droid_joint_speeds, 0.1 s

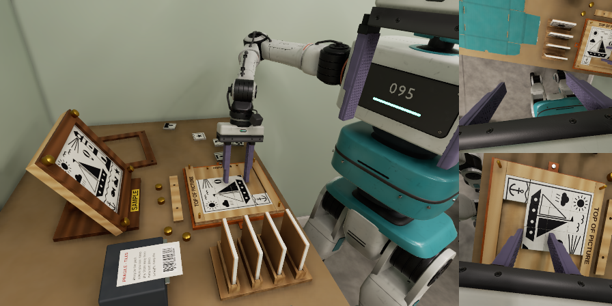R joints 84 85 -101 136 78 -64 -22, 335 -274 893, 16 21 -96, 95 -29 10, 53. L joints 143 28 -104 95 138 -98 66, 358 105 1237, 0 0 -100, 0 -100 0, 128. Torso joints 388. Base. Camera 708 259 1391, -46 -71 -53, -85 52 5

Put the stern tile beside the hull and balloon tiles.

[0.13, 0.14, 0.17, 0.11, 0.25, -0.21, -0.08, 0.59, 0.00, 0.00, 0.00, 0.01, 0.00, 0.00, 0.00, 0.00, 0.000, 0.000, 0.000, 0.00]
